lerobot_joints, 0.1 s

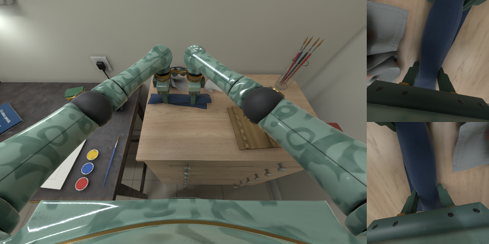R joints 72 -4 -58 38 84 -108 -20, 595 -45 837, -2 0 -100, 100 0 -2, 44. L joints 69 2 -56 46 84 -111 -19, 599 84 838, -1 0 -100, -100 1 1, 43. Torso joints 317. Base. Head 0 58. Camera 143 0 1339, 53 0 -85, 0 -100 0
{"right_j1.pos": 71.7, "right_j2.pos": -4.0, "right_j3.pos": -58.3, "right_j4.pos": 38.5, "right_j5.pos": 84.0, "right_j6.pos": -108.2, "right_j7.pos": -19.5, "right_grip.pos": 40, "left_j1.pos": 69.4, "left_j2.pos": 2.5, "left_j3.pos": -56.3, "left_j4.pos": 46.5, "left_j5.pos": 84.5, "left_j6.pos": -111.4, "left_j7.pos": -19.4, "left_grip.pos": 39, "t1.pos": 317.4, "forward.pos": 0.0, "left.pos": 0.0, "turn_left.pos": 0.0, "pan.pos": 0.0, "tilt.pos": 58.0}

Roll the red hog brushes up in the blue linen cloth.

{"right_j1.pos": 71.7, "right_j2.pos": -4.0, "right_j3.pos": -58.3, "right_j4.pos": 38.4, "right_j5.pos": 84.0, "right_j6.pos": -108.2, "right_j7.pos": -19.6, "right_grip.pos": 39, "left_j1.pos": 69.4, "left_j2.pos": 2.5, "left_j3.pos": -56.3, "left_j4.pos": 46.5, "left_j5.pos": 84.5, "left_j6.pos": -111.4, "left_j7.pos": -19.4, "left_grip.pos": 39, "t1.pos": 317.4, "forward.pos": 0.0, "left.pos": -0.2, "turn_left.pos": 0.0, "pan.pos": 0.0, "tilt.pos": 58.0}
